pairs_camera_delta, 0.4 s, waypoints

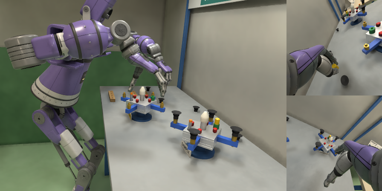R 11 -17 766, -6 95 31, 99 10 -10, 96, tips 15 -12 123, 21 106 124, 4 106 125, -13 107 122. L 128 -77 1327, -6 95 31, -79 -23 57, 10, tips 15 -35 124, 23 -60 125, 6 -60 125, -10 -42 56. Base. Camera 468, 6 -95 -31

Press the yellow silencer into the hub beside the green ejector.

R: position x=+0 y=+0 z=+0 rotation rx=+0.0 ry=+0.0 rz=-0.1 thumb thumb_x=+0 thumb_y=+0 thumb_z=+0 ring ring_x=+0 ring_y=+0 ring_z=+0 | L: position x=-47 y=+11 z=-140 rotation rx=-0.1 ry=+0.8 rz=+0.2 grip=-10 thumb thumb_x=+2 thumb_y=-14 thumb_z=-5 index index_x=-2 index_y=+8 index_z=-3 middle middle_x=+0 middle_y=+6 middle_z=-3 ring ring_x=+0 ring_y=+0 ring_z=+0 | base forward=+0 left=+0 turn_left=+0.0
